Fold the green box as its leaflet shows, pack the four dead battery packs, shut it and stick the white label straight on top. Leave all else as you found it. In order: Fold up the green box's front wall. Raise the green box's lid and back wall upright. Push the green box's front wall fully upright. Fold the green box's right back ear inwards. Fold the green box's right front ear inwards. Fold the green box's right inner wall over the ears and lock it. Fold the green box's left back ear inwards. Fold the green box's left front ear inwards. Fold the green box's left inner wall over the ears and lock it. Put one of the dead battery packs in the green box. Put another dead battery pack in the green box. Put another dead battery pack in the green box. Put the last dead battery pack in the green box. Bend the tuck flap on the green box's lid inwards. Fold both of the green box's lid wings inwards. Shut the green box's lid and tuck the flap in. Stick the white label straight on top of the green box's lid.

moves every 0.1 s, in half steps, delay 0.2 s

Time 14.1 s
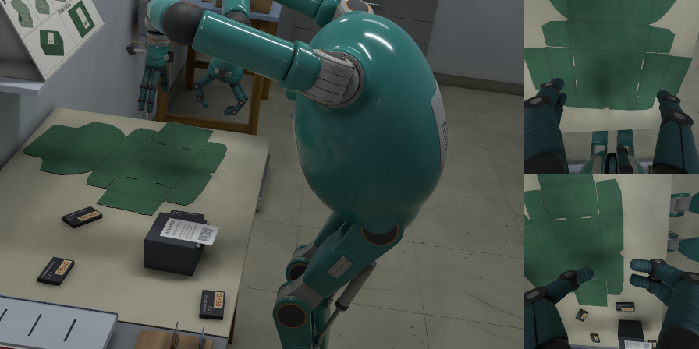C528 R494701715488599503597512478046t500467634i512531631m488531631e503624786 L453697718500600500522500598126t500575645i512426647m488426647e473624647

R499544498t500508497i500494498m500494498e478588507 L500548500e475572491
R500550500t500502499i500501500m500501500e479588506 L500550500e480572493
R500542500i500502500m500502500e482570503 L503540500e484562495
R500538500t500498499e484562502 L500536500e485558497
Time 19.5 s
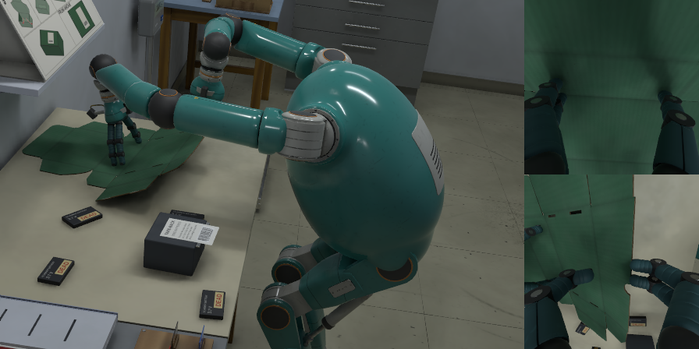C528 R482715717490599502597511480045t500469629i512530630m488530630e493668789 L435739721532594491521502598126t500576645i512424646m488426647e465684670

R547576489i500495500m500496500 Lt500494503i500514505
R550590489i500503502m500503502
R540590497i500506502m500505502
R525576503m500506502e499538506 Li500515505
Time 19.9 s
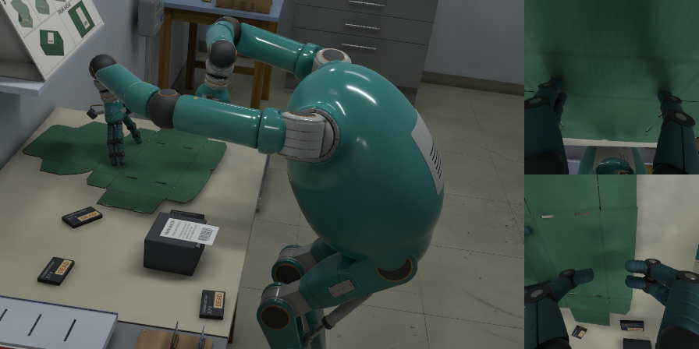C528 R488723715489599502597512479038t500469629i512524628m488525628e492673789 L435739721532594491521502598126t500576645i512424646m488426647e465684670

R511542504i500504501e501518504 Lt500494502
Li500516505
Lt500493502
hold
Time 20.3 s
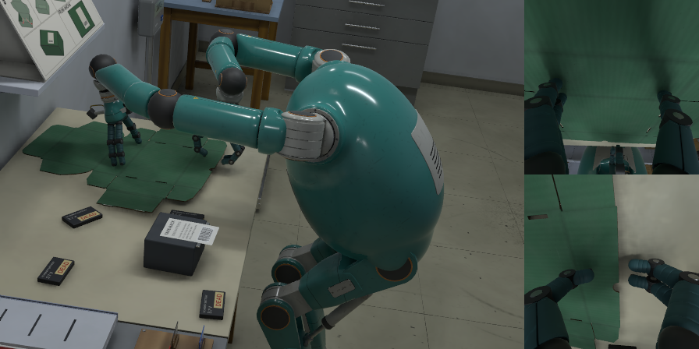C528 R495738715489599502597512479043t500469630i512529630m488530631e492681789 L435739721532594491521502598126t500576645i512424646m488426647e465684669

Lt500493503i500517506
hold
R496502501 Lt500492503i500518506
R493502500 Lt500492503
hold
Li500519506
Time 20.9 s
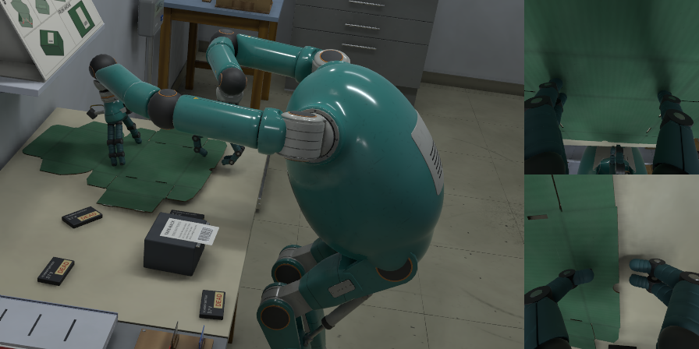C528 R495738716489599502597511479044t500469629i512530631m488531631e492681789 L435739721532594491521502598126t500576645i512424646m488426647e465684670

hold
R498502501 Lt500491503i500520506
R498516507
R495536516
R489534519 Li500521506
R480518513 Lt500491504
